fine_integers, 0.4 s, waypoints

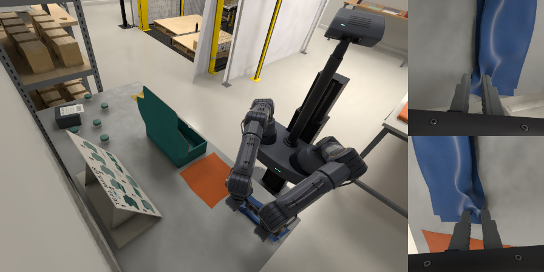R 549 78 54, -32 0 -95, 95 0 -32, 14. L 549 222 52, -33 1 -94, -94 0 33, 14. Base. Camera 1037 265 885, -53 -49 -69, -74 67 10
54887,7792,5385,-20478,-20495,3360,1374,54899,22227,5170,20410,-20432,-3518,1369,0,0,0

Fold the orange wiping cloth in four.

51066,2859,13210,-21937,-21968,594,1374,51083,22458,13245,21885,-21938,-627,1369,3,6,0
